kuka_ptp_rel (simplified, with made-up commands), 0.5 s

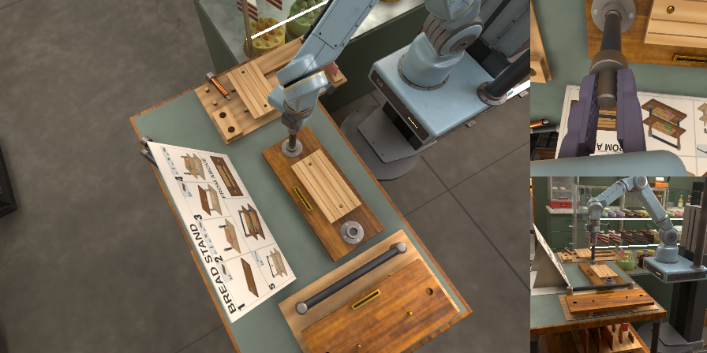R joints 12 31 23 95 -33 67 -22, 583 37 177, 0 0 -100, -34 94 -1, 15. Torso joints 522. Base. Camera 799 329 853, -11 -30 -95, -87 49 -5

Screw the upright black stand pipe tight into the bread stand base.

PTP_REL {A1 -4.43, A2 -0.10, A3 -6.44, A4 -1.08, A5 3.88, A6 -0.12, A7 25.09}
GRIP(0.0)
